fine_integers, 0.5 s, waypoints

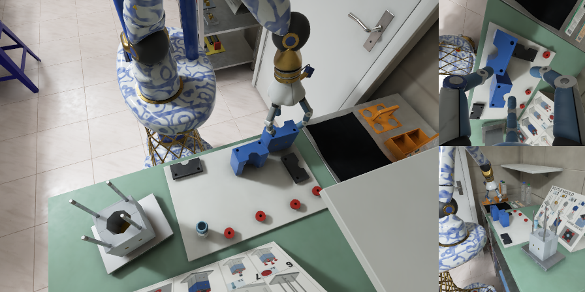R 373 298 1003, 23 11 -97, 97 -15 21, 71, tips 0 -44 146, 38 22 147, -38 22 147. Base. Camera 671 -16 1535, -46 19 -87, 33 94 3
37322,29794,100346,22995,20017,3790,7144,0,-4381,14649,3785,2179,14675,-3771,2203,14674,0,0,0

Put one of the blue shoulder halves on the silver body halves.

37032,32074,96589,21811,21436,4103,7154,0,-4380,14650,3786,2189,14677,-3778,2233,14675,9,13,4
